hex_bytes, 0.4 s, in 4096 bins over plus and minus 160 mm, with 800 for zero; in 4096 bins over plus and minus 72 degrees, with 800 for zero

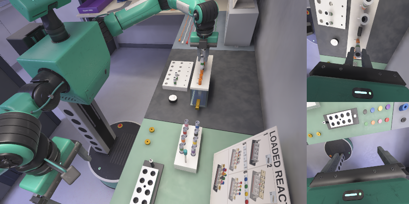R -268 427 148, 0 100 0, -28 0 -96, 110. L 159 501 699, 0 100 0, 96 0 -30, 21. Base. Camera 748, -11 74 67, 99 15 0

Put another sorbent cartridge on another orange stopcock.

8008008008008008000007FA8098C5800800800FFF800800800
